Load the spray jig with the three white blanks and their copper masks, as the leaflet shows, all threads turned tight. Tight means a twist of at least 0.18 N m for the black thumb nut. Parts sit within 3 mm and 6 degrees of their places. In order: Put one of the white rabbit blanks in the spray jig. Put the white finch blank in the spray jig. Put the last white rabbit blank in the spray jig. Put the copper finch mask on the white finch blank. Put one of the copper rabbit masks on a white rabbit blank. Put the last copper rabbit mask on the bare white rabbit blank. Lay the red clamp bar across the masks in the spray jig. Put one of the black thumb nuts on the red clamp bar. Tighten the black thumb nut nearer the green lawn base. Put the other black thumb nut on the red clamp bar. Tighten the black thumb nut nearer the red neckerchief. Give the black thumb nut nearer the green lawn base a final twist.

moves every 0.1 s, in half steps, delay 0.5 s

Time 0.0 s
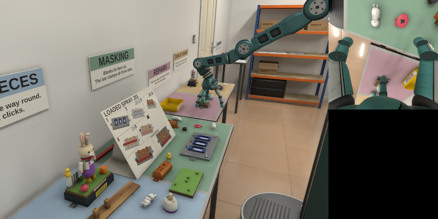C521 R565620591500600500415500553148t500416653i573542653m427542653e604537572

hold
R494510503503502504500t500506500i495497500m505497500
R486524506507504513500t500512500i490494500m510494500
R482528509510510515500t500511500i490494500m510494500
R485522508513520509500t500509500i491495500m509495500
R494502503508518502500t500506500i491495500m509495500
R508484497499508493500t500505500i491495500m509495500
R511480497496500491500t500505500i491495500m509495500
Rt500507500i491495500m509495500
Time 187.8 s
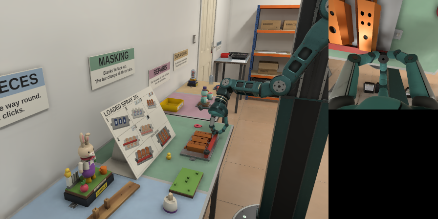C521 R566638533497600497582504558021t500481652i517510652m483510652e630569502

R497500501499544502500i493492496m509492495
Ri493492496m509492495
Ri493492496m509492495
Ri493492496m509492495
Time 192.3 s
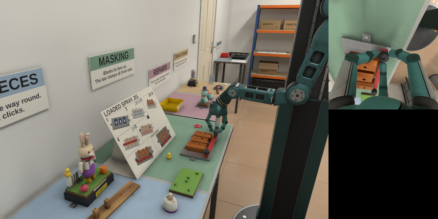C521 R566638533496600497576501435031t500476652i521512652m479512652e638573490

Rt500505497i492495496m506496497
Rt500506497i490494496m507496496
hold
R501500498500520500500
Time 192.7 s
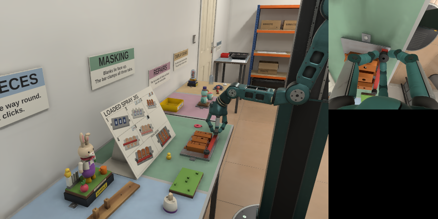C521 R566638533496600497576501435024t500481653i518511653m482510653e638573490

R501500498498556499500
R501502498497584496500i492495496
R501502498496600495500t500507497i491495496m508496497
R501500498496610495500t500508497i490494496m509495496
R501500498497616496500t500509496i489494495m510494495
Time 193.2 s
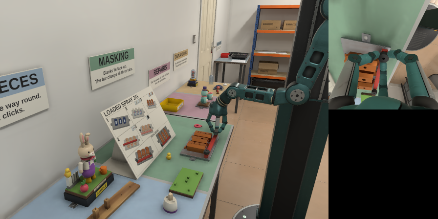C521 R566638533497600497575501433022t500481652i518510652m483510652e638573490

R499500497497618496500
R499500497496618495500
R498500499494616495500
R498500499494616495500
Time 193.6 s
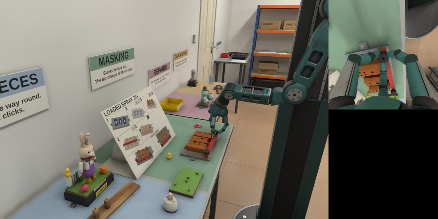C521 R566638533496600497522497402022t500481652i517510652m483510652e630571492

R498500499496616495500
R498500499496616495500
R498500499495616497500
R498500499495616497500
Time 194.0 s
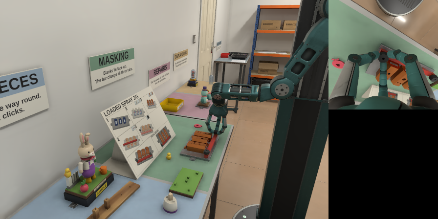C521 R566638533496600498441495419021t500481652i517510653m483510652e616565497

R498500499493616496500
R498500499494616499500
R498500499494616499500
R498500499494616499500
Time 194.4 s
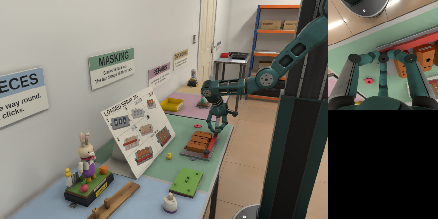C521 R566638533496600498401496491021t500481652i517510653m484509652e605556506

R497500501495616497500
R497500501496616498500
R497500501496616498500
R500500500496616498500
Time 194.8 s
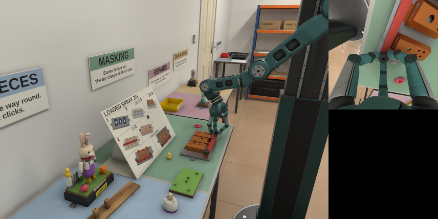C521 R566638533497600498427499568021t500481652i517510653m484509652e607554513

R500502500496616498500
R500502500496614498500
R500500500496614498500
R500502500496614498500
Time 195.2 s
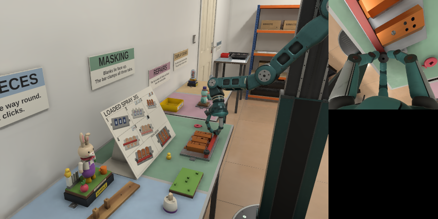C521 R566638533497600498504502600021t500481652i517510652m484510652e618562511

R500502500496614498500
R500500500496606498500
R501502498496598498500
R500500500498574499500
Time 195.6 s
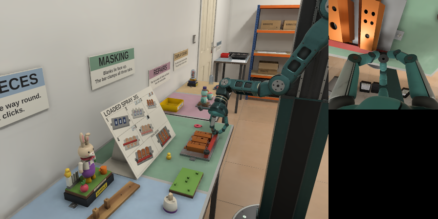C521 R566638533497600497577504563021t500481652i517510652m483510652e631570501

R500500500500536500500
Rt500507497i491494496m507495497
Rt500505498i493495497m506496498
R500500500500500500500m506496497
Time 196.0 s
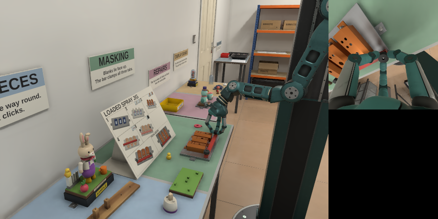C521 R566638533497600497599503489021t500481652i517510652m483510652e638573493

Rm506495497
Rm507495497
hold
hold
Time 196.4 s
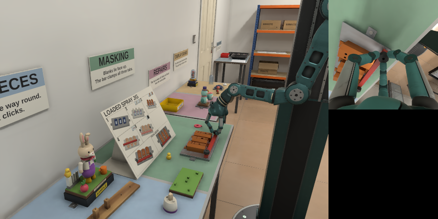C521 R566638533496600497594502465022t500481652i517510653m483510652e639573491

R501502498
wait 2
R503494499t500504498i495496497m504497498
R503488499498494499500t500502499i498499499m502499499
R500488500497462496500t500500499i501500500m499500500
R499486502496426495500t500500499i501501500m499501500
R499490502495402497500t500499500i502501500m498501500
R499496502496392503500t500498500i502501500m497502500
R497498501497386505500t500497500
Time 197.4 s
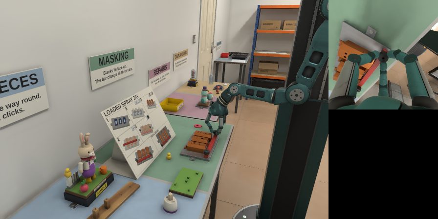C521 R566638533497600497594502466023t500479653i517510653m483510652e639573491

R497498501499384506500t500498500
R499500502496384507500
R500500500496386507500
R500498500496386507500
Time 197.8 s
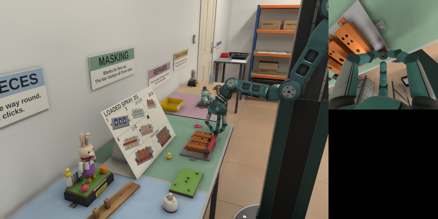C521 R567636533502600494595500530027t500478652i519511653m481511652e632570499

R500500500497384505500
R499500502497384505500
R498498499499384506500
R499498497498386508500
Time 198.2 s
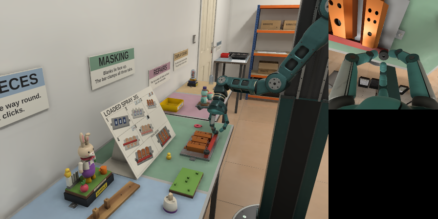C521 R566636533502600494541505591030t500476652i520512653m480512652e621563510

R499500497496386507500
R501498498497386505500
R500498500499384506500
R501500498499384506500
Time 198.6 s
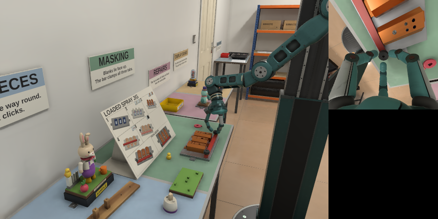C521 R566636534502600495458506590030t500476652i520512653m480512652e606553516

R501500498499386506500
R501500498499386506500
R501500498499386506500
R501502498499386506500
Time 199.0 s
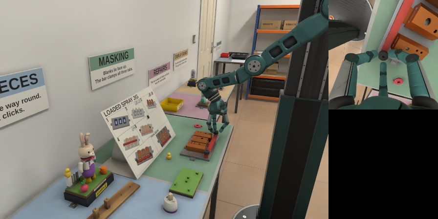C521 R566636534501600494404503528030t500476652i520512653m480512652e600550512

R503502499498384508500
R503500499498386508500
R503500499499386506500
R503500499499384506500
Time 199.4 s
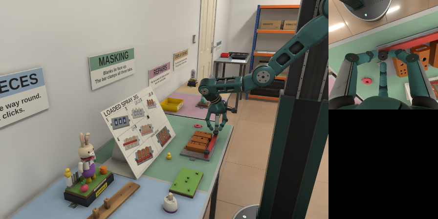C521 R566636533502600494415498447030t500476652i520512653m480512652e608560502

R502500501496386507500
R500506500500392509500
R500514500504400514500
R503518499508414515500
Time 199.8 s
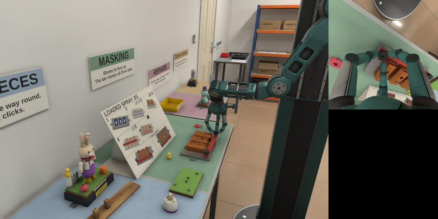C521 R566636533502600494484494402030t500476652i520512653m480512652e623568494

R502510501506450510500
R502504501
hold
hold
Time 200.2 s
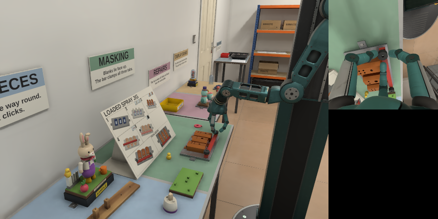C521 R566637533500600495560496420030t500476652i520512653m480512652e635572491

Rt500503500i496498499m502499500
Rt500505500i495497499m504498500
hold
Rt500499500i499500500m504498500
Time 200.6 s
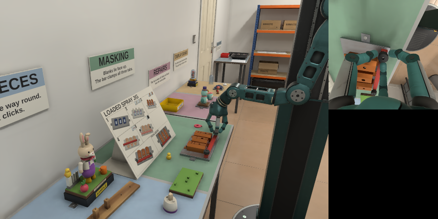C521 R566638533497600498576501435030t500476652i520512653m480512652e638573490

Rt500502499i498499499m502499499
Rt500506498i493496497m506497497
Rt500508497i491495496m507496496
hold
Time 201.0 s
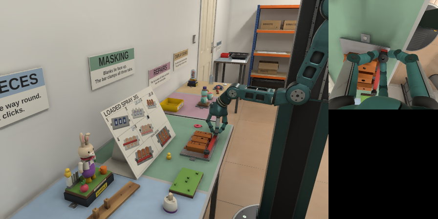C521 R566638533497600498576501435025t500479653i518510653m482510653e638573490

R500500500500508500500
R501500498498540499500
R501500498496574498500
R499500497496596498500
R498500499496608495500t500508497i492495496m508495497
R500500500496614495500t500509496i490494495m509495496
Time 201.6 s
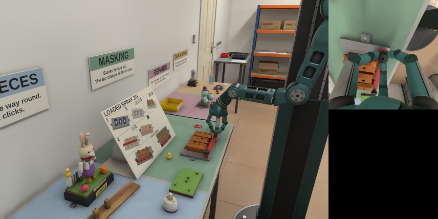C521 R566638533497600498574501433023t500480652i517510652m483510652e638573490

R500500500497616496500i490494495m509494495
R498500499497614496500i490494495m510494495
R498500499496614495500i490494495
R500500500496616495500
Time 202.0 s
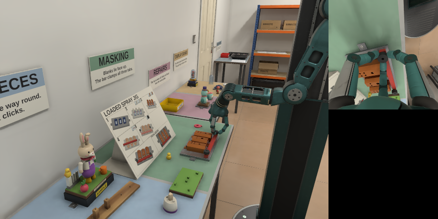C521 R566638533496600497519497402022t500480652i516509652m483510652e632572491

R500500500496616495500
R500500500495616497500
R500500500495616497500
R500498500495616497500
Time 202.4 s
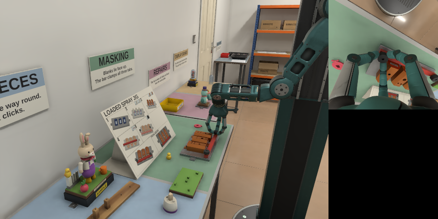C521 R566639533496600497439495421022t500480652i516509652m483510652e618566496

R500498500495614497500
R500500500495614497500
R501500498495616497500t500506498i493495496m506496497
R501500498495614497500i492495496m507495497
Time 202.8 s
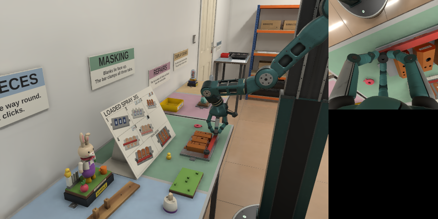C521 R566639533496600498400496494022t500480652i516509652m483510652e606557505

R501500498495614497500t500507497i491494495m509494496
R501500498495616497500t500508496i490493494m510494495
R501500498495616497500i490493494m510494495
R501500498496614498500t500508497i490493495
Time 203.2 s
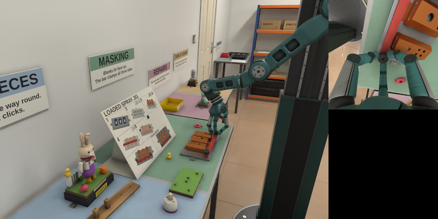C521 R566639533496600498429499571022t500480652i516509652m483510652e606554513

R501500498496614498500i490493495m509494496
R501500498496616498500
R501500498496616498500
R501500498498616499500
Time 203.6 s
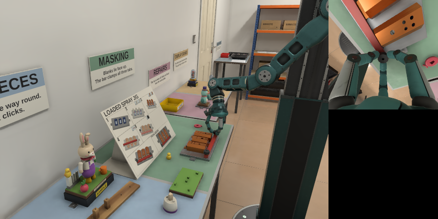C521 R566639533497600497506503600022t500480652i516509652m483510652e617561512

R501500498499614497500
R501500498499608497500
R501500498499602497500
R499500497498586499500i490493494
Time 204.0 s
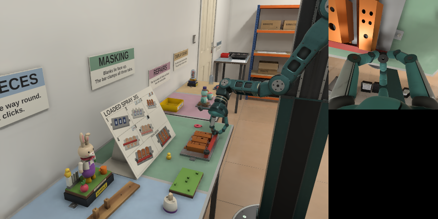C521 R566639533497600497579504561022t500480652i516510652m483510652e630569503

R498500499500550500500t500509496i490493494
R498500499502518501500i490493495m508494496
Ri490492495m508494496
Ri490492495m509494496
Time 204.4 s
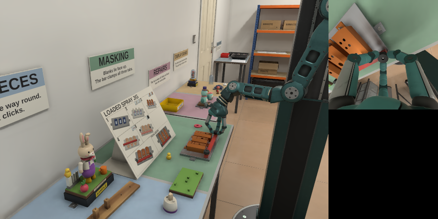C521 R566639533497600496599502487022t500480652i516509652m484509652e637573493

R498498499t500506498i493495497m506496497
R500492500t500502499i498498499m502499499
R500486500503490499500t500499500i501500500m499500500
R500484500502456496500t500499500m499501500
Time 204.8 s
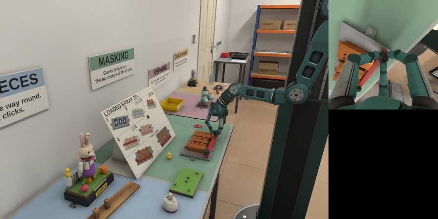C521 R566639533496600496593502464022t500480652i517510652m484509652e639573492

R499486502500422496500t500498500i501501500m498501500
R499492502498400499500i501500499
R498498504499390502500m498501500
R498500504500386504500t500499500i501501500m498501500
R499500502499386506500
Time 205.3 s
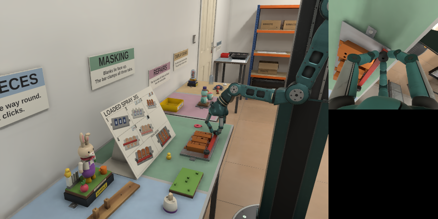C521 R566637533497600497595502470025t500479653i519511653m483510652e638573492

R500500500499384506500i501501501
R500498500500384504500
R500498500500384504500
R500500500500384504500
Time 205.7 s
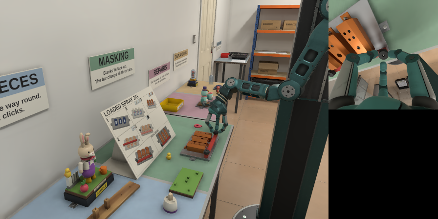C521 R566636533501600496591501542028t500477653i519511652m481511652e630569501

R498500499500386504500
R498498499500386504500
R498498499500384504500
R499498497500384504500
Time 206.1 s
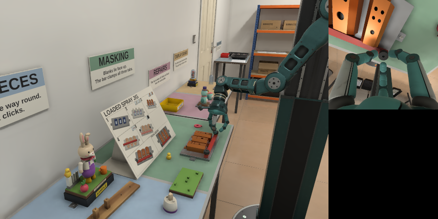C521 R566636533500600496528504596030t500477653i520512653m480512652e618562511

R499500497500384504500
R500500500500386504500
R500500500502386505500
R501500498502386505500
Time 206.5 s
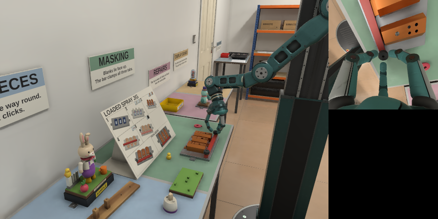C521 R566636534499600496447503585030t500477653i520512653m480512652e605553515

R501500498502384505500
R501500498502384505500
R503500499503384504500
R503500499501386503500
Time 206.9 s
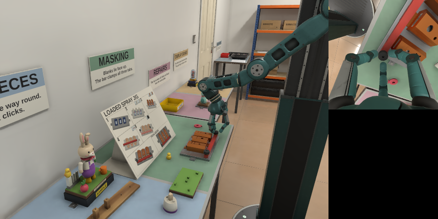C521 R566636534499600495401500516030t500477653i520512653m480512652e603554508

R501500498500386504500
R502500501500386504500
R503500499502386505500
R503502499501386507500
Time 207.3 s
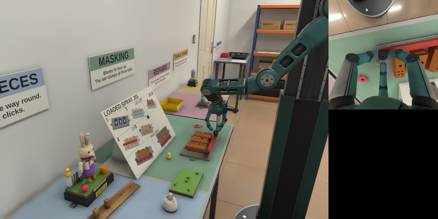C521 R566636533499600495423496437030t500477653i520512653m480512652e614564498

R501508498501392507500
R502514501504400509500
R502516501506416510500
R499510502503454506500
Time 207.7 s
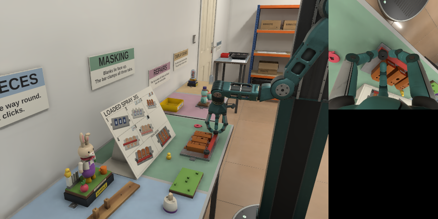C521 R566636533500600495496495400030t500477653i520512653m480512652e627570493

R499504502501486503500
hold
R501500498500500500500
R500500500t500504500i496498500m503499501
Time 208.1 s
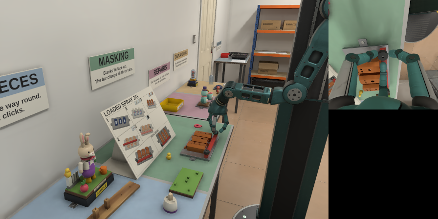C521 R566638533498600497567499426030t500477653i520512653m480512652e638573490

Rt500505500i495497500m503498501
Rt500506500i495497500m504498500
Rt500501500i499499500m505497500
Rt500503498i495497497m505497497
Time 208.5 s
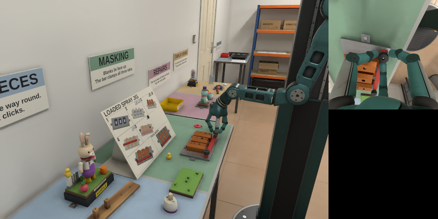C521 R566639533497600498576501435030t500477653i520512653m480512652e638573490

Rt500507497i491495495m509495496
R501500498500510500500t500507497i490494495
R501500498498544499500i491495496
R501500498496576498500m507496496
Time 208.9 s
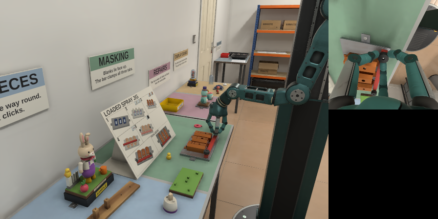C521 R566638533497600498576501435024t500480653i518510654m482510654e638573490

R501500498497598496500t500507497m508495496
R501500498496610495500t500508496i490494495m509495495
R501500498496614495500t500509496i489493494m510494495
R500500500497616496500
R500498500497616496500
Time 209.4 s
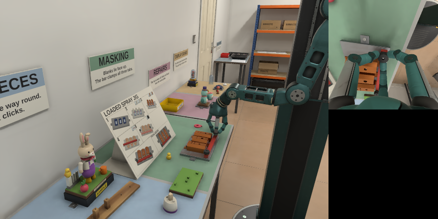C521 R566639533497600497561500420022t500481653i517510653m483510653e636573490

R500498500496616495500
R500498500496616495500
R500498500496616495500
R500498500495616497500
